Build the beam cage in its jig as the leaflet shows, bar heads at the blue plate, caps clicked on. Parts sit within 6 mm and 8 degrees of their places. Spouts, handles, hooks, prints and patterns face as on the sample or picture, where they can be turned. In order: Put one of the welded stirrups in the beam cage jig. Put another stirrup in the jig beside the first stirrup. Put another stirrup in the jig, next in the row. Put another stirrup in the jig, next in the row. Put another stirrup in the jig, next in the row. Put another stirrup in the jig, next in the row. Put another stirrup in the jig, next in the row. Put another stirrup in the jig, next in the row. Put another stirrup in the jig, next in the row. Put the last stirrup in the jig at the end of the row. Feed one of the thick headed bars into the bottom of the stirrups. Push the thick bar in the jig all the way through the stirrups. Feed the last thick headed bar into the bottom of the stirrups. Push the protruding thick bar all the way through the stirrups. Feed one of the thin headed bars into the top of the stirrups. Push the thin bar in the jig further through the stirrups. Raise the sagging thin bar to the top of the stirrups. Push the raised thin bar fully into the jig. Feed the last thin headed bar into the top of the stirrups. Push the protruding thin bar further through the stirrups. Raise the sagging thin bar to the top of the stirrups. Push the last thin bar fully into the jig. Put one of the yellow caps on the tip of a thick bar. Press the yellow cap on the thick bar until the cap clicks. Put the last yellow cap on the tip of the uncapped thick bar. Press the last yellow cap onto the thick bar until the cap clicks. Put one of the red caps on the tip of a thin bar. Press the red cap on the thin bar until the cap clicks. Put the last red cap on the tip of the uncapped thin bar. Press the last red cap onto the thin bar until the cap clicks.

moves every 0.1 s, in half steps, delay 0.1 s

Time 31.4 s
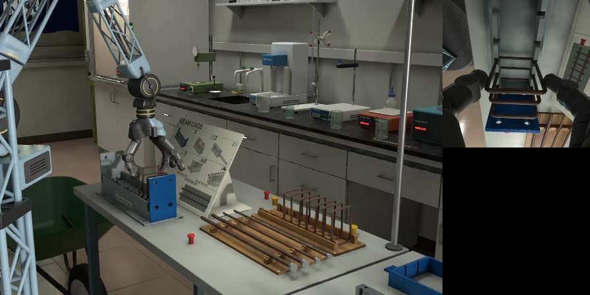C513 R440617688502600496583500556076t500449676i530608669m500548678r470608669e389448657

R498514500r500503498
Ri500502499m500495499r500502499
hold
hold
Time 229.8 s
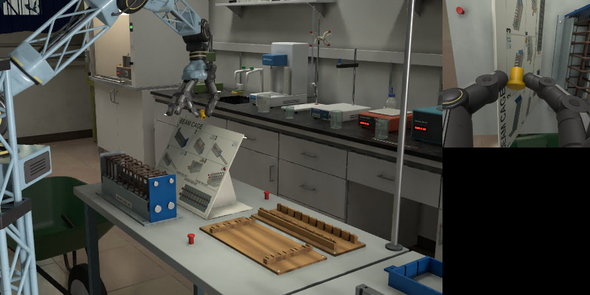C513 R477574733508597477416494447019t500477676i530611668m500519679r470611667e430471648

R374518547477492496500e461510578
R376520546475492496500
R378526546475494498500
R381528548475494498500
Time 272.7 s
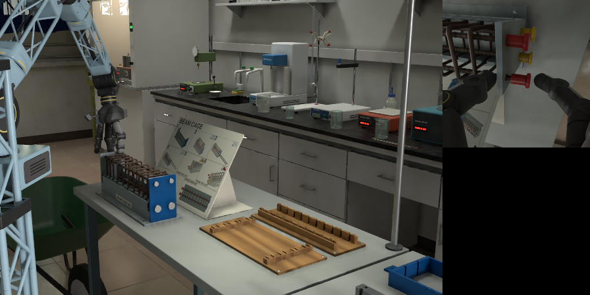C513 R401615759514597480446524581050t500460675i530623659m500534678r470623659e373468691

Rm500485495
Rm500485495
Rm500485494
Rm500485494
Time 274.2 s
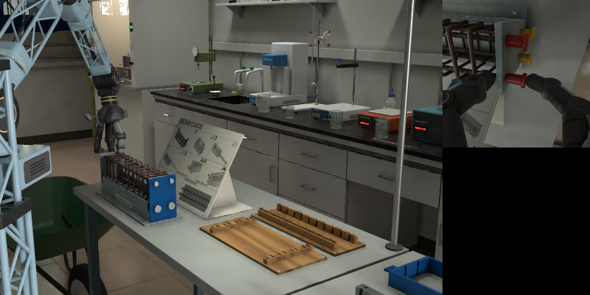C513 R401615759513597480446524581042t500458676i530623658m500523676r470623658e374468691

R498454500i500499500
R490436512t500499500i500503498m500503500
R484424525t500502499i500504497m500507501r500501499
R477422532t500503500i500505496m500510502
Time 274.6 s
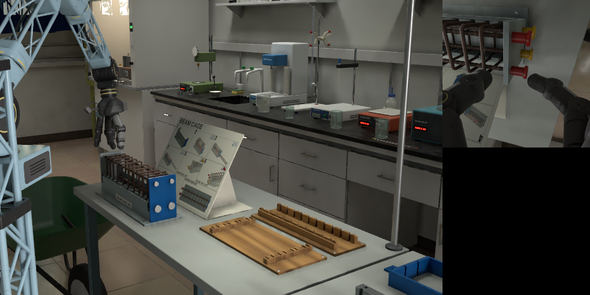C513 R400606760513597482446522581048t500454677i530619662m500526676r470621660e373464686

R476428535t500504500i500503497
R481446530t500504500m500506501r500504497
R487464521t500504500
R494482509
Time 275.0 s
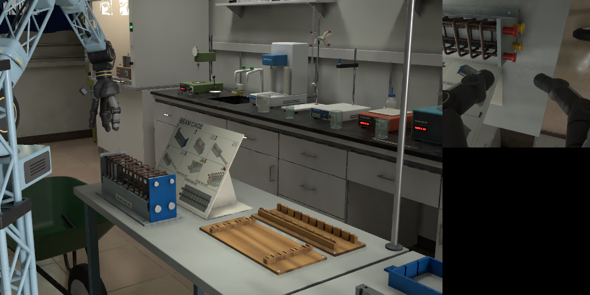C513 R395590767513597482446523581054t500459676i530624658m500536678r470623659e369460684

R498494502
hold
hold
hold
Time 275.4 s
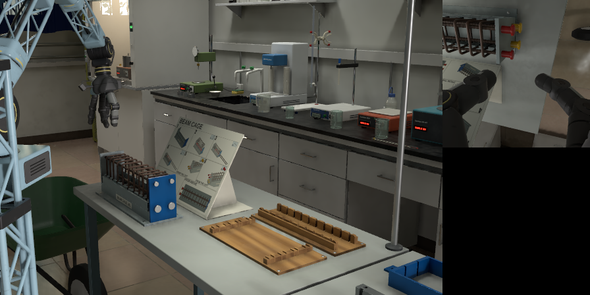C513 R395589768513597481446523581053t500460676i530624657m500536678r470625657e369460684

hold
hold
hold
hold
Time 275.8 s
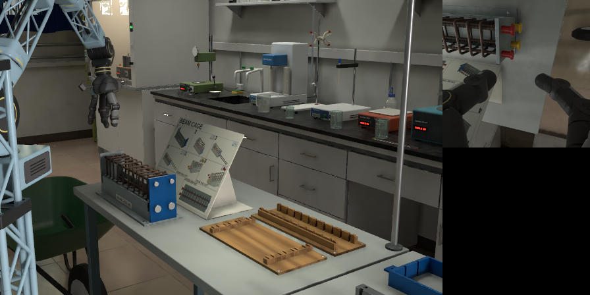C513 R395589768513597481446523581053t500460676i530624657m500536678r470625657e369460684

hold
hold
hold
hold
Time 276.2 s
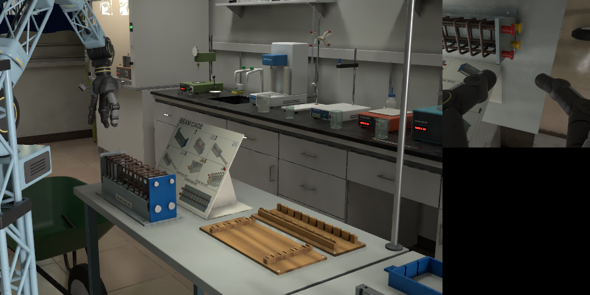C513 R395589768513597481446523581053t500460676i530624657m500536678r470625657e369460684

done
